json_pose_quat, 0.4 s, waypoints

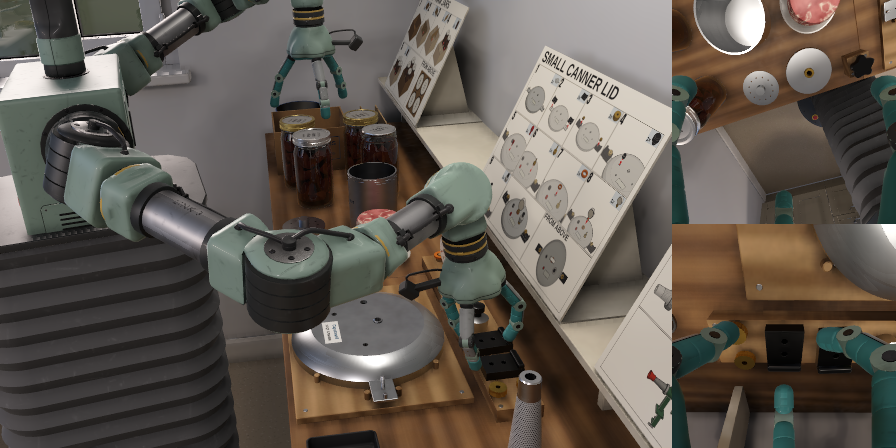R 549 -404 71, 18 -3 -98, 63 77 9, 68, tips 0 -49 146, 33 19 147, -33 19 147. L 460 155 298, 0 0 -100, 0 -100 0, 142, tips 0 82 147, 71 -41 147, -71 -41 147. Base. Camera 129 -1177 673, 24 87 -43, 96 -29 -5
{"right": {"position": [0.549, -0.404, 0.071], "rotation": [0.091, 0.337, 0.937, 0.017], "gripper": 0.068, "thumb": [0.000, -0.049, 0.146], "index": [0.033, 0.019, 0.147], "middle": [-0.033, 0.019, 0.147]}, "left": {"position": [0.460, 0.155, 0.298], "rotation": [0.001, 1.000, 0.000, 0.000], "gripper": 0.142, "thumb": [0.000, 0.082, 0.147], "index": [0.071, -0.041, 0.147], "middle": [-0.071, -0.041, 0.147]}, "base": [0.000, 0.000, 0.000]}

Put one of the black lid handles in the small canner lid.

{"right": {"position": [0.551, -0.406, 0.069], "rotation": [0.095, 0.339, 0.936, 0.016], "gripper": 0.048, "thumb": [0.000, -0.037, 0.145], "index": [0.021, 0.013, 0.145], "middle": [-0.022, 0.012, 0.145]}, "left": {"position": [0.461, 0.159, 0.298], "rotation": [-0.002, 1.000, 0.000, -0.001]}}
